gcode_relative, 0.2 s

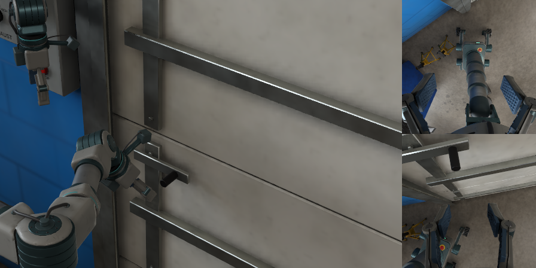R 477 -195 1057, 51 26 -82, 40 -92 -4, 58. L 308 63 1202, 0 0 -100, 0 -100 0, 96. Camera 105 -1369 2052, 34 76 -56, 92 -38 4

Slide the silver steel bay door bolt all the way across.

T1 G91 G1 X12.3 Y18.2 Z-14.8 A1.7 B-6.7 C4.0 S58.0
